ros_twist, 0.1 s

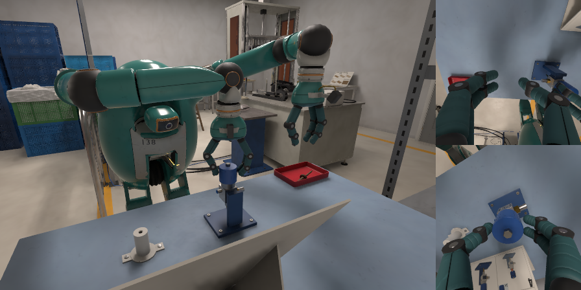R 456 98 159, 0 0 -100, 39 92 0, 50, tips 0 -34 145, 12 33 146, -12 33 146. L 529 283 236, -1 0 -100, -1 -100 0, 34, tips 0 26 145, 12 -25 146, -12 -25 147. Base. Camera 940 -181 424, -84 43 -33, 46 89 -1

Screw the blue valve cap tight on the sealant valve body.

right_twist: {linear: {x: 0.000, y: 0.000, z: 0.000}, angular: {x: 0.00, y: 0.00, z: 0.00}}
right_gripper: {position: 0.046}
right_thumb: {thumb_x: 0.000, thumb_y: 0.042, thumb_z: 0.000}
right_index: {index_x: 0.000, index_y: -0.038, index_z: 0.000}
right_middle: {middle_x: 0.000, middle_y: -0.033, middle_z: 0.000}
left_twist: {linear: {x: 0.000, y: 0.000, z: 0.000}, angular: {x: 0.00, y: 0.00, z: 0.00}}
left_gripper: {position: 0.034}
left_thumb: {thumb_x: 0.000, thumb_y: 0.000, thumb_z: 0.000}
left_index: {index_x: 0.000, index_y: 0.000, index_z: 0.000}
left_middle: {middle_x: 0.000, middle_y: 0.000, middle_z: 0.000}
cmd_vel: {linear: {x: 0.000, y: 0.000}, angular: {z: 0.00}}
